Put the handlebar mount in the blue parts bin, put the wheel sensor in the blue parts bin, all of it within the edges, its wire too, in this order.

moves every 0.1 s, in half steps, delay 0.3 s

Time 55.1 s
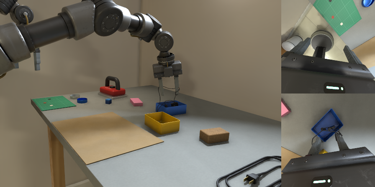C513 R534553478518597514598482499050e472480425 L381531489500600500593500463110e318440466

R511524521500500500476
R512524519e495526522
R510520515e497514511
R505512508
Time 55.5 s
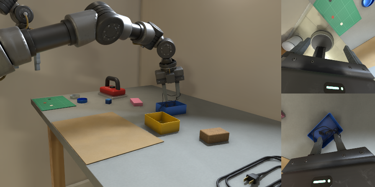C513 R537559482519597515598481498040e472486428 L381531489500600500593500463110e318440466

hold
R500498500
hold
hold
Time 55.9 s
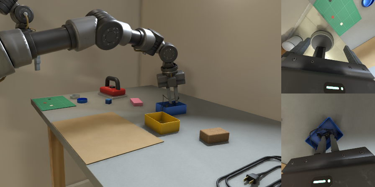C513 R538562484519597515598481499016e471491432 L381531489500600500593500463110e318440466

hold
hold
hold
hold
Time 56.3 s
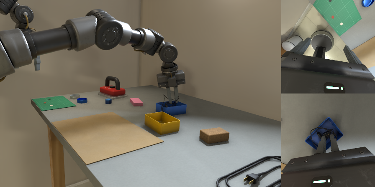C513 R539562484519597515598481499016e471491432 L381531489500600500593500463110e318440466

hold
hold
hold
hold
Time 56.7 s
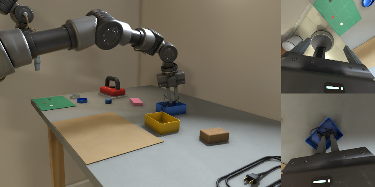C513 R539562484519597515598481499016e471491432 L381531489500600500593500463110e318440466

hold
hold
hold
hold
